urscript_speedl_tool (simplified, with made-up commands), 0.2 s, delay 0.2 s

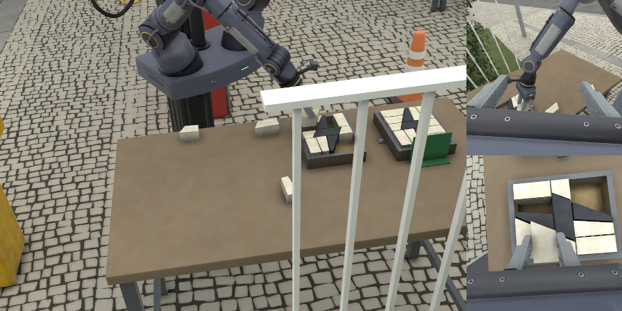R 183 938 1424, 47 88 5, 12 -1 -99, 37. L 128 619 1676, -38 28 -88, -87 22 44, 110. Base. Camera 1052, -4 61 79, 100 7 0

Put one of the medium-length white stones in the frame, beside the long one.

right: speedl(in_tool([-0.035, 0.000, 0.057, 0.02, 0.01, 0.01]), a=5)
right: rq_move(192)
left: speedl(in_tool([0.000, 0.000, 0.000, 0.00, 0.00, 0.00]), a=5)
left: rq_move(0)
set_base([0.000, 0.000, 0.00])
